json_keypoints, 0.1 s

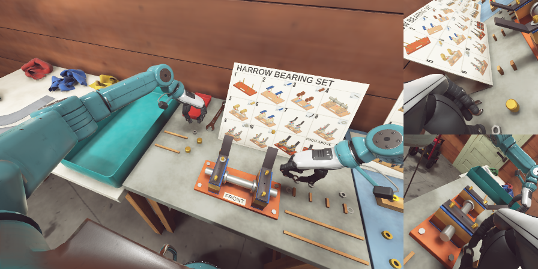R 446 -139 97, -1 4 -100, -1 100 4, 6, tips 18 32 107, 19 61 108, 6 44 67. L 586 236 77, 0 1 -100, -52 85 1, 18, tips 15 -30 124, 21 -63 126, 4 -63 126. Base. Camera 127 28 564, 61 24 -75, 36 -93 0
{"right": {"points": [447.0, -143.5, 217.4, 446.3, -151.7, 97.0, 446.0, -126.0, 98.0], "thumb": [18.0, 31.5, 106.6], "index": [18.5, 60.7, 108.0], "middle": [6.5, 43.7, 67.5]}, "left": {"points": [586.7, 235.1, 196.9, 576.2, 252.2, 77.0, 596.1, 219.3, 76.8], "thumb": [15.4, -30.0, 123.9], "index": [21.1, -63.4, 125.5], "middle": [3.9, -63.5, 125.7]}, "base": [0.0, 0.0, 0.000]}

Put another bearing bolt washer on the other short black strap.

{"right": {"points": [445.6, -99.3, 222.4, 445.1, -105.9, 102.0, 444.9, -82.5, 103.0], "thumb": [17.7, 32.0, 105.1], "index": [18.9, 58.2, 106.9], "middle": [6.5, 43.7, 67.6]}, "left": {"points": [586.6, 235.3, 196.7, 576.1, 252.3, 76.8, 596.1, 219.4, 76.5], "thumb": [15.5, -29.9, 123.9], "index": [21.1, -63.3, 124.9], "middle": [3.9, -63.6, 124.9]}}
